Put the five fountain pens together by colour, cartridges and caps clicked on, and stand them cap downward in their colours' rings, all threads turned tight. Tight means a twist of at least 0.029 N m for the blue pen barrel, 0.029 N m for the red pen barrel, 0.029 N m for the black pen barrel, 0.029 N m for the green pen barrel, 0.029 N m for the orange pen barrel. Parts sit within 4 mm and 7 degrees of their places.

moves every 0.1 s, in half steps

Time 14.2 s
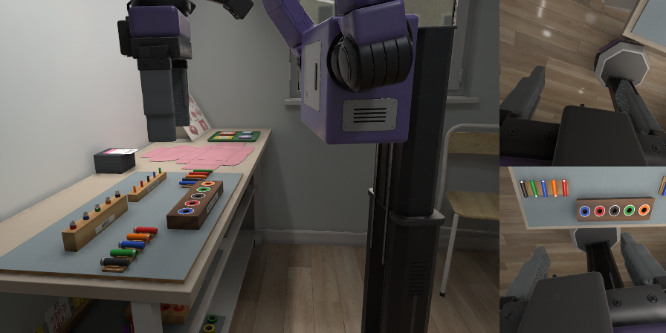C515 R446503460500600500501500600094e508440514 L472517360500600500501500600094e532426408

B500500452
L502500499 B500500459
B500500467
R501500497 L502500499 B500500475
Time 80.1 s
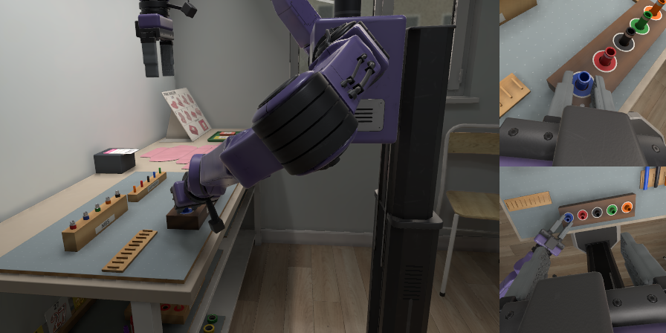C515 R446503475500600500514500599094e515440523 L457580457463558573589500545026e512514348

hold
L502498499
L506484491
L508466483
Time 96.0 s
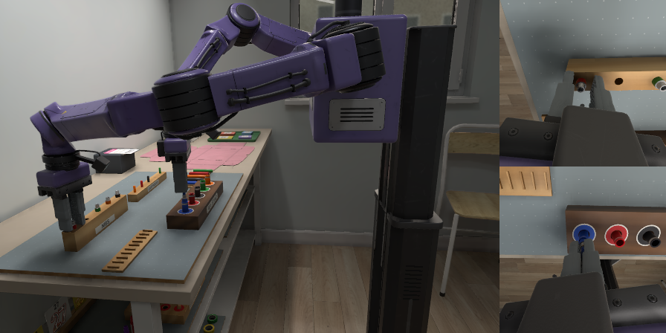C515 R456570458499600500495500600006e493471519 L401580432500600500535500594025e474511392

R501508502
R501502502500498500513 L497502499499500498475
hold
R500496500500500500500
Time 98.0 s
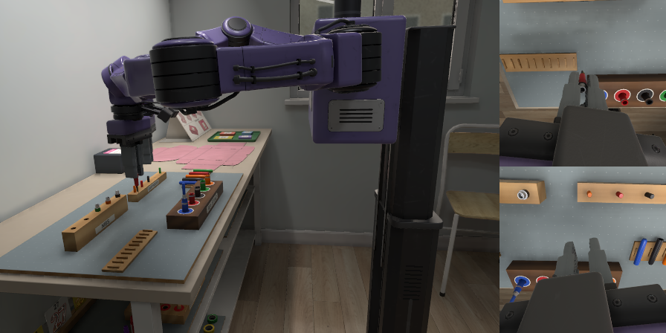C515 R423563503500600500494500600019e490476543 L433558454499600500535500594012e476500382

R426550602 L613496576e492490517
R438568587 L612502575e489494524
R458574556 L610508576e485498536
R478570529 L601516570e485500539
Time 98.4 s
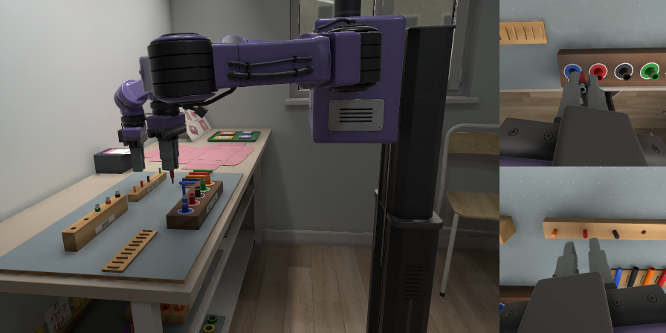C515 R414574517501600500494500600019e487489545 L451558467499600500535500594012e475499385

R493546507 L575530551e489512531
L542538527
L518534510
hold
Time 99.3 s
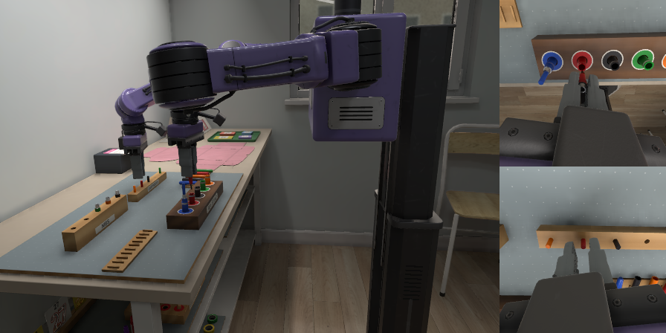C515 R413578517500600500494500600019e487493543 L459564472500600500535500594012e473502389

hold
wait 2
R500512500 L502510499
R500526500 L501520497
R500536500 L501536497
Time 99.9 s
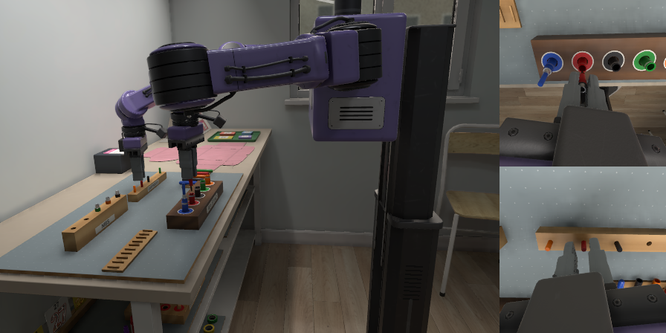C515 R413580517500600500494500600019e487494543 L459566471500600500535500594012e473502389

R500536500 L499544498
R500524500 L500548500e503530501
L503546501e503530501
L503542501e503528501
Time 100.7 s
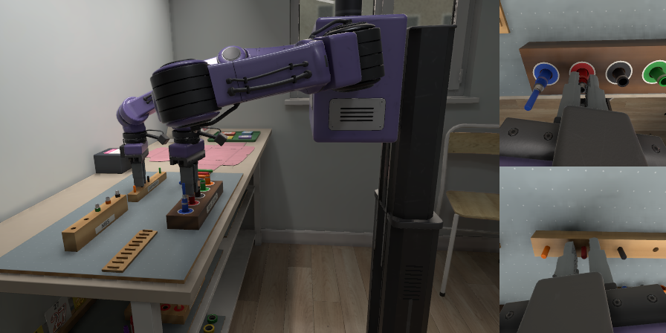C515 R413584517500600500494500600019e487497542 L459576472499600500535500594012e474508390

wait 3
R497500499
R496500501
hold
hold
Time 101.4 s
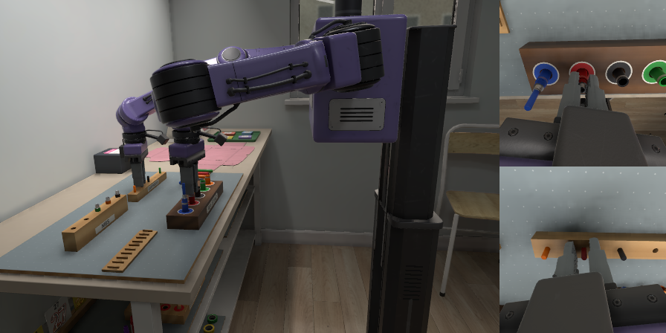C515 R413584517500600500494500600019e487498541 L459576472499600500535500594012e474508390

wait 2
L501506497
R498502501500500500481 L501502497500500500513
L501500497
hold
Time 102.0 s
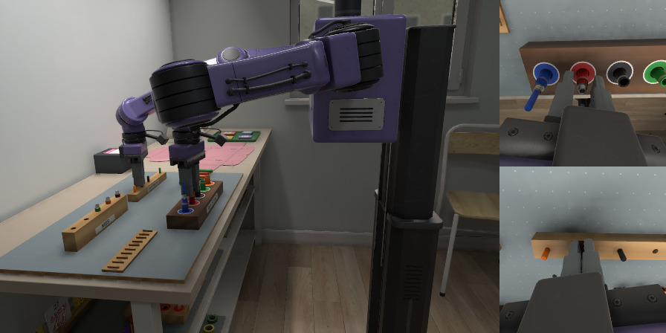C515 R413584517500600500494500600006e487498541 L459576471500600500535500594025e474508389

R500500500
R500498500 L500494500
R500480500 L498478501
R500458500 L494456499
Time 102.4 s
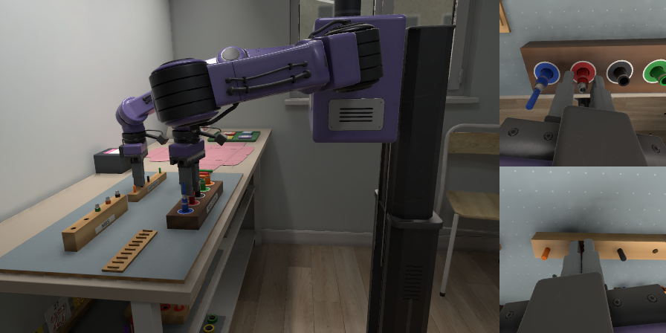C515 R413584517500600500494500600006e487497542 L459575471500600500535500594025e474508389

R506430498 L469442489e498472494
R516410495 L440444478e501476490
R543404486 L401462467e502490492
R571410473 L379480465e497498507
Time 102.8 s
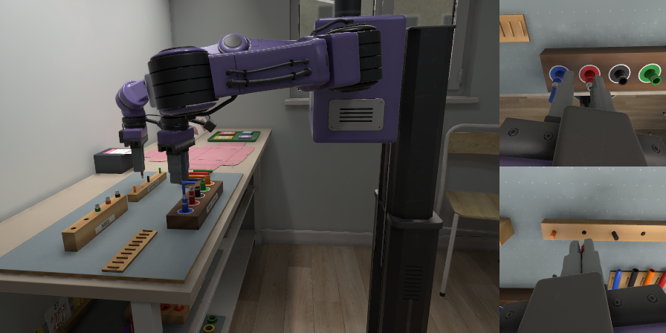C515 R415571516499600500494500600006e488486546 L451566469499600500535500594025e474503388

R602434462 L365494477e489504531
R619456452 L362500498e483506557
R625474442 L366500529e477512592
R620482431e528436503 L371502554e478510622
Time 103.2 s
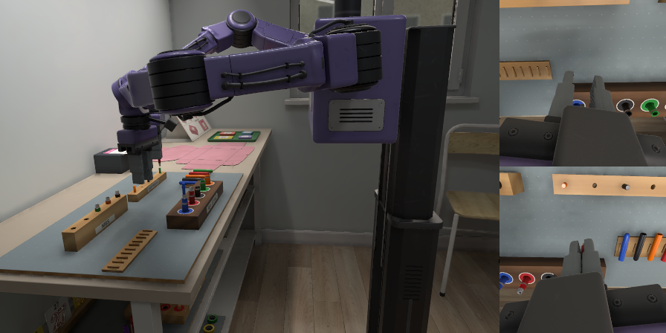C515 R432562509499600500494500600006e494469552 L428566467500600500535500594025e472504395

R606486418e519450482 L383508573e484512647
R591486406e511460466 L396520578e494510662
R576486394e504470445 L428534562e505516638
R566486382e500478431 L459546539499500503500
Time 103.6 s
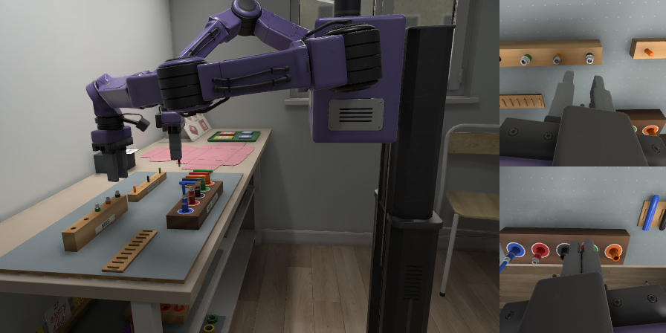C515 R448559494499600500494500600006e497461548 L410568478501600500535500594025e470506420

R557494376e496488418 L482542517
R550504373e493500413
R536522402 L498510501
R522540440
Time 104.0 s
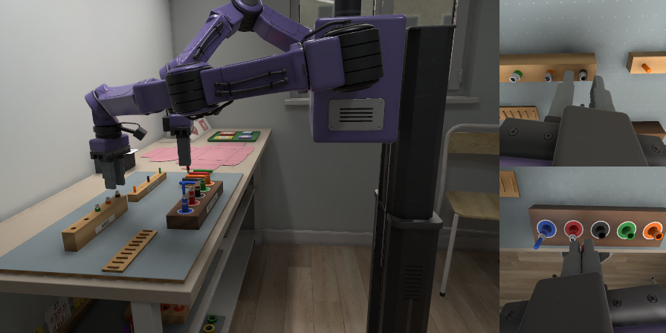C515 R457559474500600501494499600006e496460534 L408573480500600500535500594025e472508426

R509538477
hold
hold
hold
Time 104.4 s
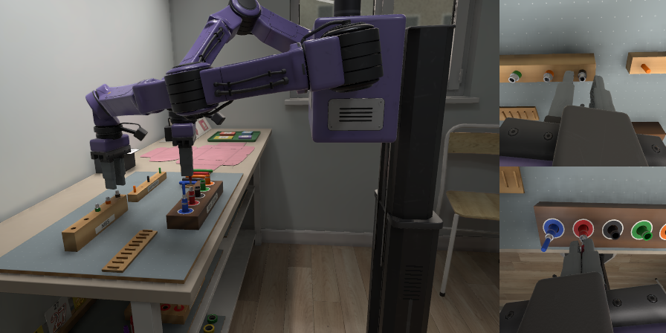C515 R458564471500600500494500600006e495462531 L408573481500600500535500594025e471508426

hold
R500500500
hold
R501502502 L498506501
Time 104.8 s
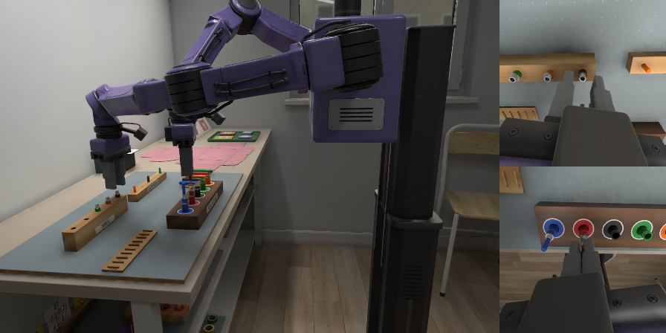C515 R458564471500600500494500600006e495462531 L408573480500600500535500594025e471508426

R500508500 L498518501
R502514499 L500530500
R500516500 L501538502
R500518500 L500534500
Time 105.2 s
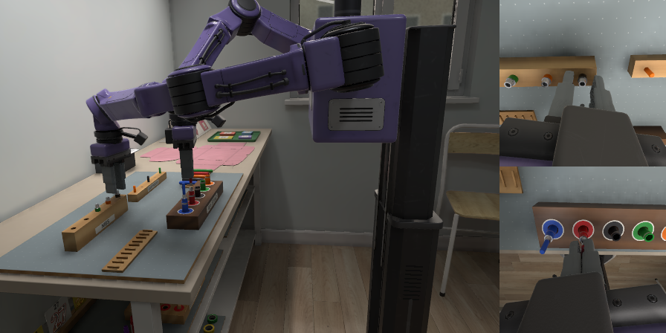C515 R458566471500600500494500600006e494463530 L408577480500600500535500594025e472510427

R500518500 L501522502
R500520500
R500524500
R501526502
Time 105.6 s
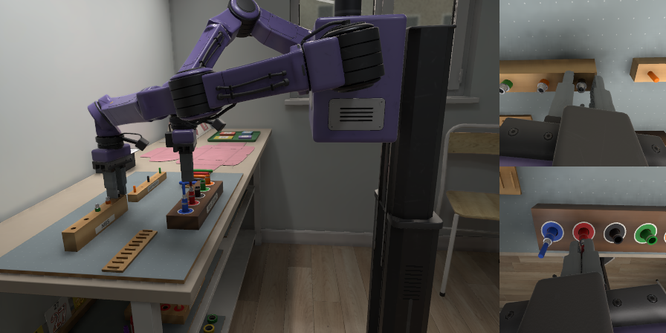C515 R458568471499600500494500600006e494464529 L408580481500600500535500594025e472511428

R501524502
L497502499
hold
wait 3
L496502501
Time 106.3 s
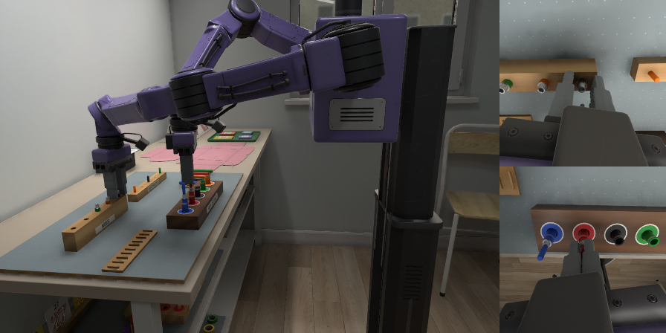C515 R458569471499600500495500600006e494465529 L408580481500600500535500594025e472511428

hold
hold
hold
R501508502
R501502502502500499513 L496502501500500500475
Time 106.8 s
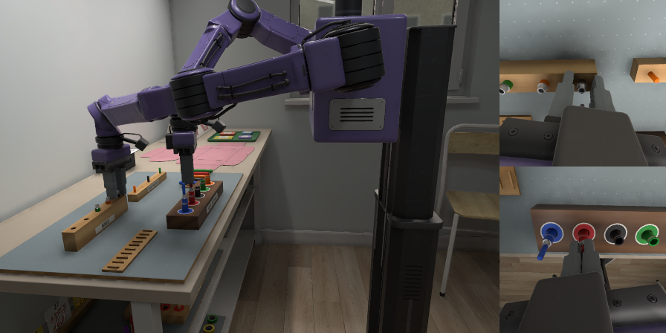C515 R458569471499600500494500600006e494465529 L408580481500600500535500594025e473511429

hold
hold
hold
R498494501 L498500501500500500500
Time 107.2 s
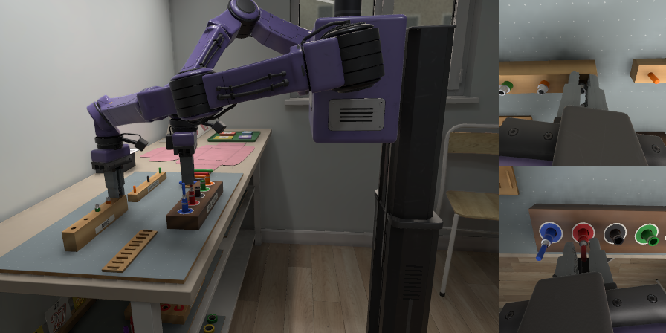C515 R458569471500600500495500600019e494465529 L408580481500600500535500594012e473511429

R498478501e503492512
R498456504 L498498501
R492446532 L498480501
R483446564 L498458501
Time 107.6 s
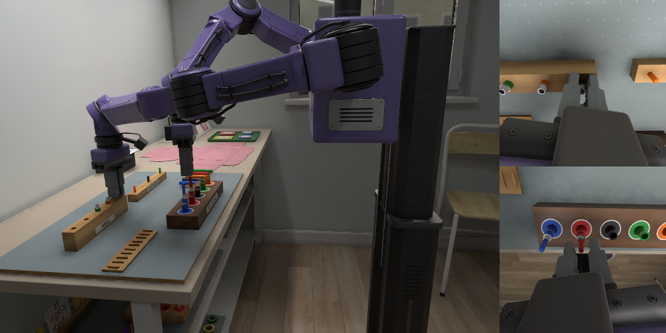C515 R457562473500600500495500600019e495462531 L408579481500600500535500594012e473511429

R473466601e515480584 L498438501
R466484623 L504428499
R459502635 L524420496e486468449
R450510634 L549416491e485470423
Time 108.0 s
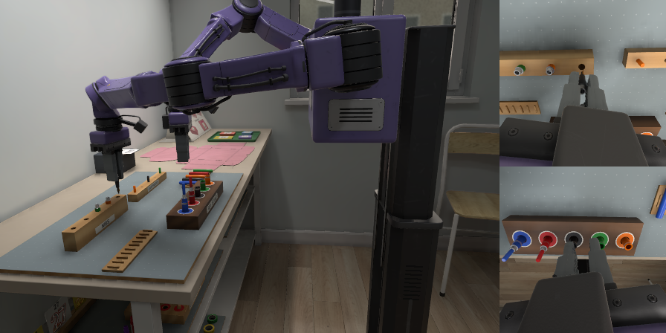C515 R452559493500600500495500600019e497460546 L409567481499600500535500594012e471506425

R435512627 L584432483e490476394
R422512618 L614456477e498484384
R409512608 L637478482e503484395
R398512599 L646488492e507488416
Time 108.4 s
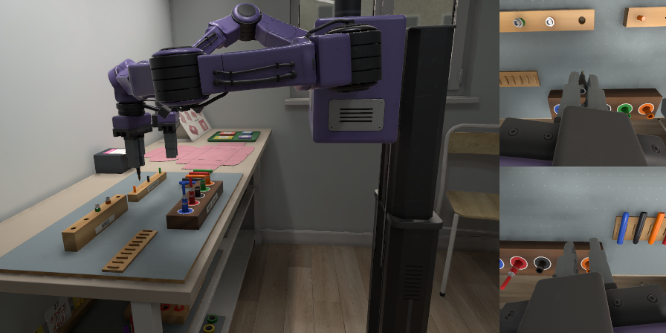C515 R439561513500600500494500600019e497465557 L427559478498600500535500594012e470502407

R388516588 L648492510e507486445
R384524579 L645494524e502484474
R393548566 L640502537e501486497
R410572552 L630514541e498494511
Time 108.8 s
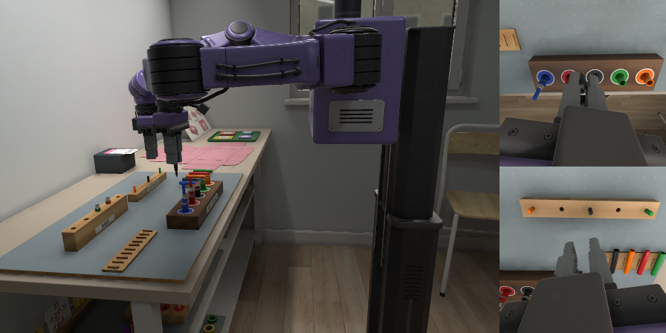C515 R420567526501600500495500600019e493478557 L451558482499600500535501594012e470500400

R440580532 L596530533e498508518
R469576515 L558546519
R488550501 L522538507
hold
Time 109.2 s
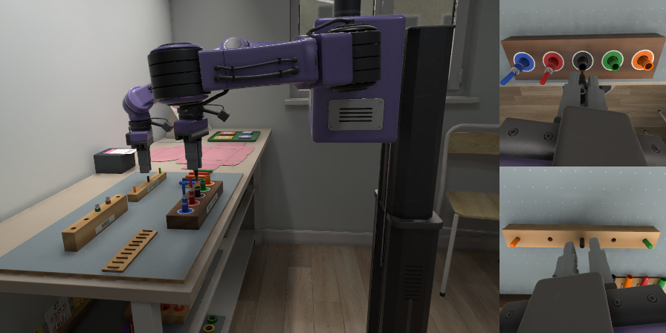C515 R415578529501600500494500600019e489490552 L461564485500600500535500594012e470501402

hold
L503500501
hold
hold
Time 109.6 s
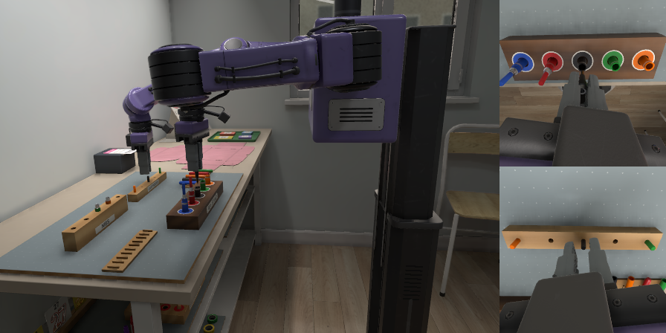C515 R415578529500600500495500600019e489490551 L461565485500600500535500594012e470502402

hold
hold
L502498499
hold
hold
R502500499
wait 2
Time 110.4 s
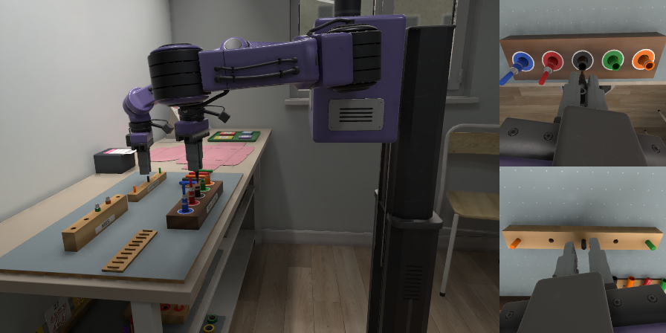C515 R415578529500600500495500600019e489490552 L461564485500600500535500594012e470502402

hold
R501512502 L500510500
R501524502 L500522500
R501536502 L500536500
R500534500 L500544500e503530501
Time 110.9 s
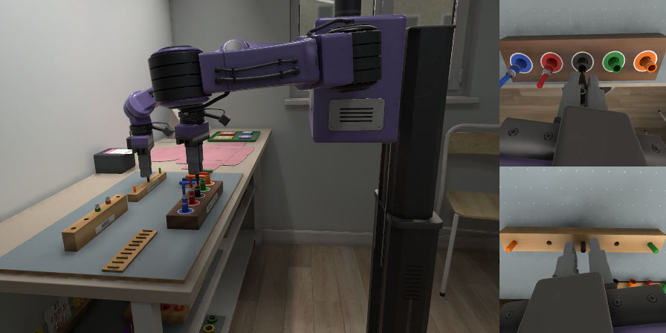C515 R415581529500600500494500600019e488492551 L461567485500600500535500594012e470503402

R500524500 L500548500
L502548499
L502542499
L502534499
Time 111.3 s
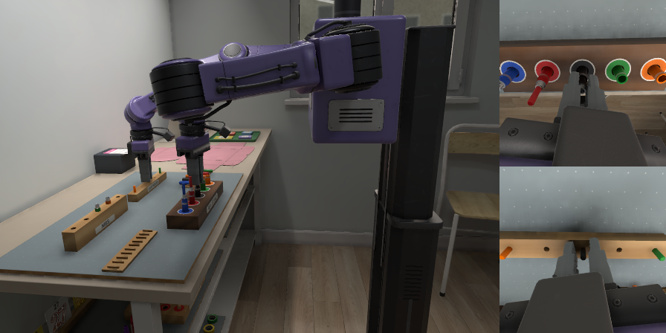C515 R415584529500600500495500600019e488494551 L461575485500600500535500594012e471508403

L500522500
hold
hold
hold
hold
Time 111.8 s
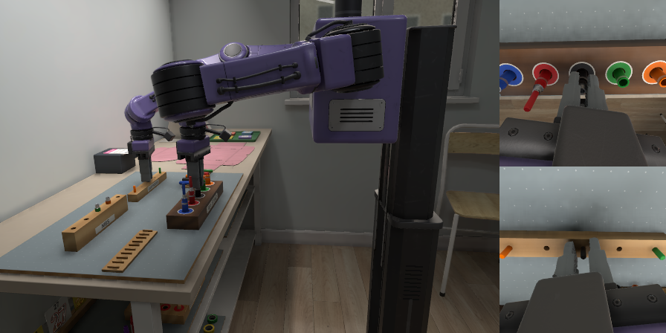C515 R415584529500600500495500600019e488494550 L461576485499600500535500594012e471508403

hold
hold
R497502499
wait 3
L502506499
R498500501499500498481 L502502499500500500513
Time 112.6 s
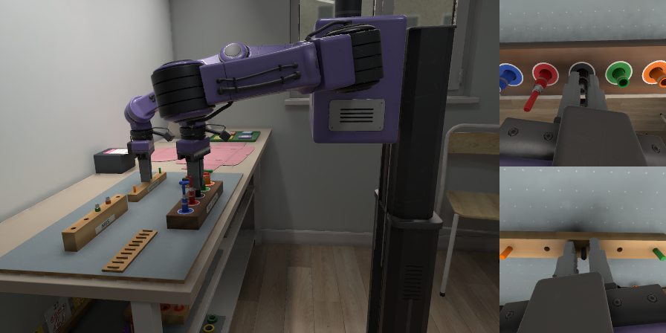C515 R415584529500600500495500600019e488494550 L461576485499600500535500594012e471508403

L502500499
hold
hold
R500496500 L500496500e502506499
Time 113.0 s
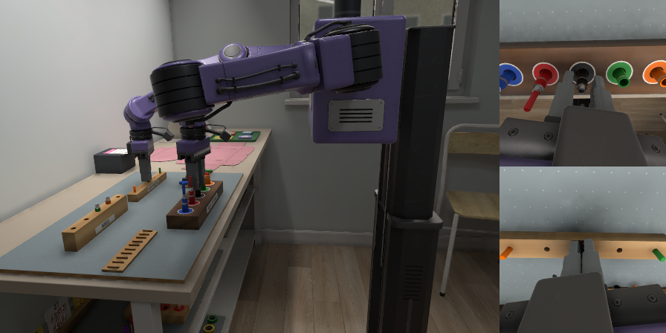C515 R415584529501600500495500600006e488495550 L461576485499600500535500594025e471508403

R500482500 L500480500e501498497
R500464500 L496460498
R505438497 L475446488
R511420491 L449444474
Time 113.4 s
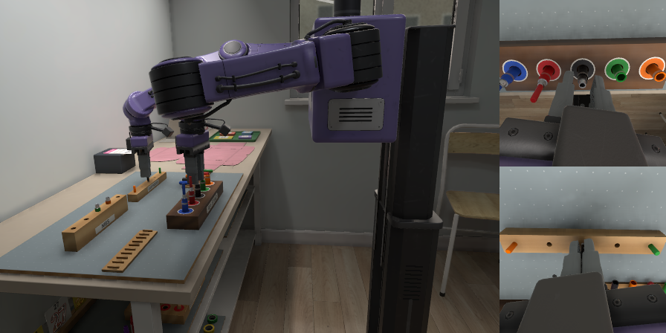C515 R415580529500600500495500600006e488491551 L460571485499600500536500593025e471506402

R531414470e518426524 L418458459e502482470
R551416450e523418523 L397474446e503496469
R572432428e525418517 L384488440e505506475
R583446419e526420507 L380496438e503506483
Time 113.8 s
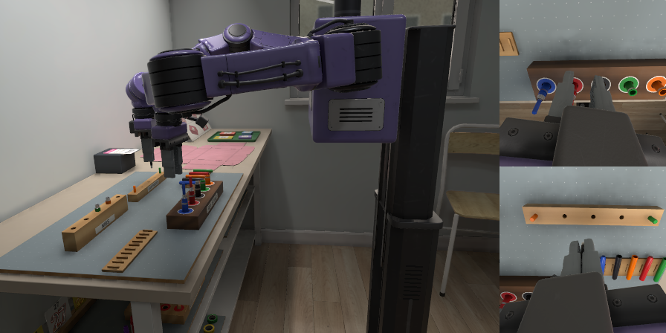C515 R421566522500600500495500600006e492478555 L445566477500600500535500594025e471504397

R591464413e523430495 L380498438500500500500e503506493
R594474409e520438487 L380500438e501506502
R595482408e518446481 L380504438e498508511
R594484407e516452473 L380508438e497510524
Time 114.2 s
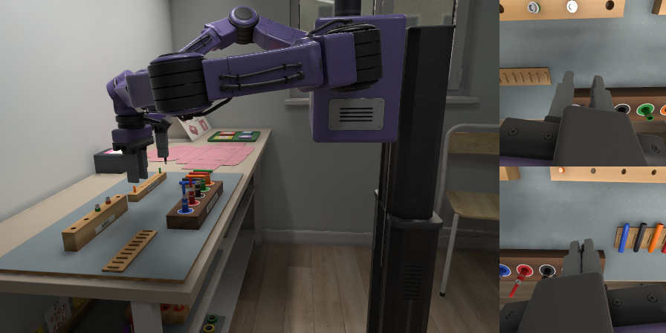C515 R436560508500600500495500600006e495467553 L425566467501600500535500594025e471505397

R594488407e516454466 L381514440e494512535
R595490408500500500500e514458460 L389522444e494514545
R594498409 L420536459
R586508417 L456544477
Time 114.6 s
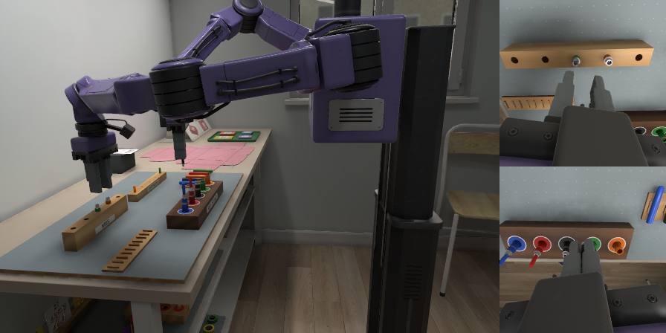C515 R452559493499600500495500600006e498459547 L407569457501600500535499594025e470507403

R563524439 L484536494
R536536467 L496520501
R514532488
hold
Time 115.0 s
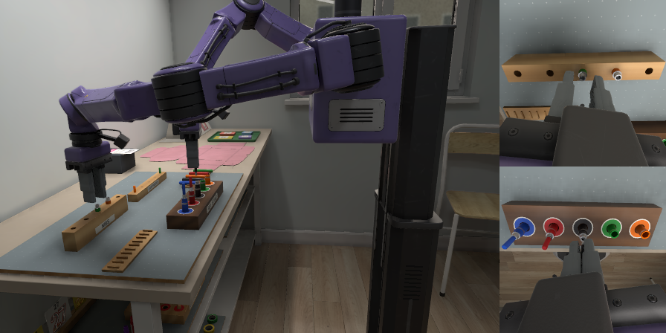C515 R460563485500600500494500600006e498458541 L405573456500600500535500594025e471509405

hold
hold
L502500499
hold
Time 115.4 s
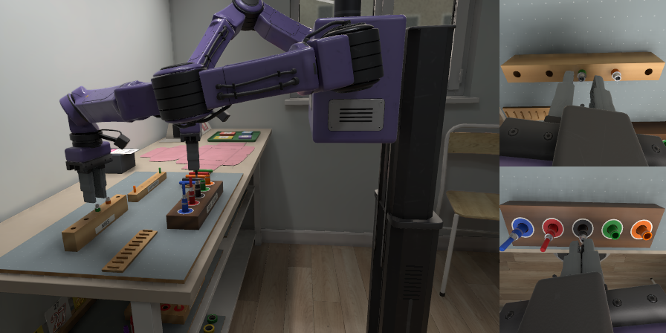C515 R460564485500600500494500600006e497459541 L405573456500600500535500594025e471509405

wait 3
R500500500 L501500502
hold
hold
R502506499 L498514501
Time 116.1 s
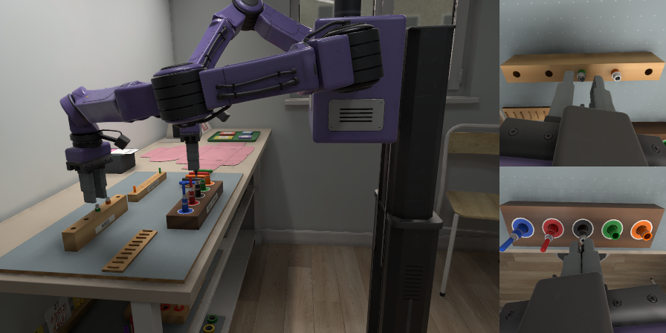C515 R460564485500600500494500600006e497459541 L405574456500600500535500594025e471509405

R502512499 L498528501
R502516499 L500538500
R502518499 L499536498
R502518499e491514501 L500524500
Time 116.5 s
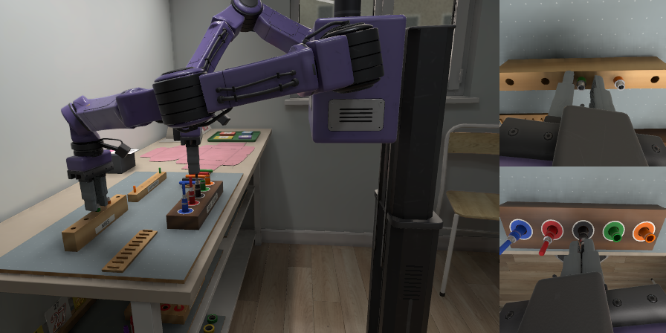C515 R460567485500600500494500600006e497459540 L404579456500600500535500594025e471511406

R502520499e491516501
R500522500e491516501
R501526502
R501524502
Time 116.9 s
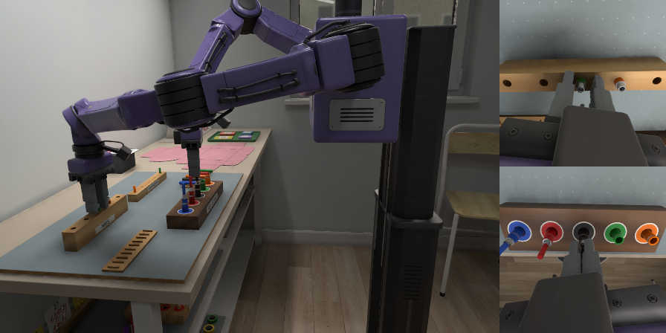C515 R460569484499600500494500600006e496461540 L405580456500600500535500594025e471511407

hold
L497502499
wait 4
L496502501
hold
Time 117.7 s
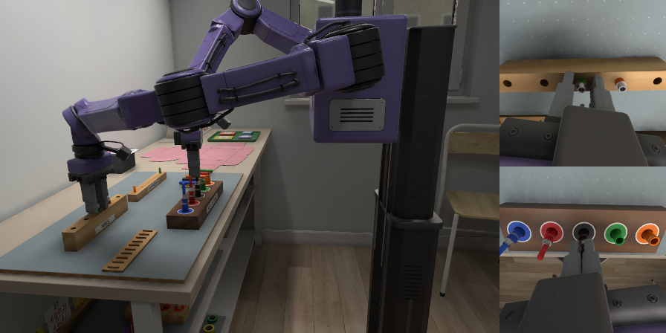C515 R460569484499600500494500600006e495462540 L405580456500600500535500594025e471511407

hold
hold
R501510502
R501502502499500498513 L497500499499500498475
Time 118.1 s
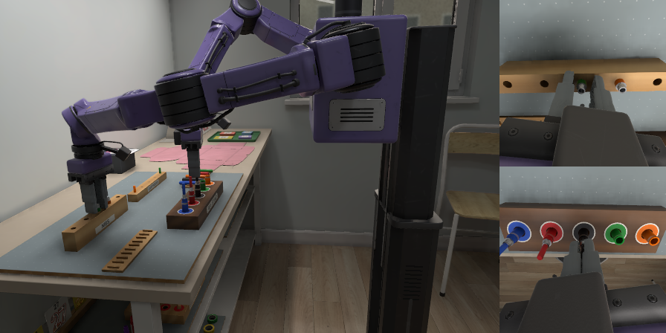C515 R461569484499600500494500600008e495462540 L404580456500600500535500594020e471511407

hold
R498498501500500500500 L498500501
hold
R500494500 L498498501
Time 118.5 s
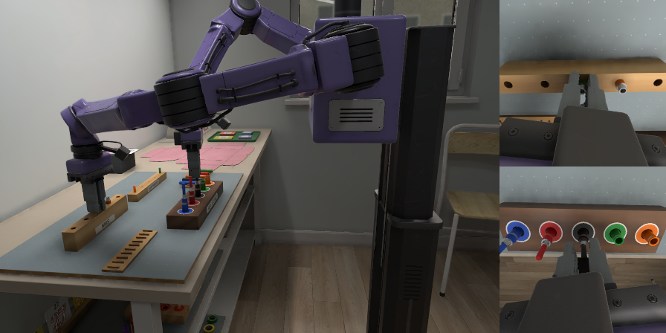C515 R461569485500600500494500600019e496462540 L404580456501600500535500594012e471511408

R500480500 L498482501
R497462502 L498462501e501490490
R485448524 L498442501
R472450548 L504430502
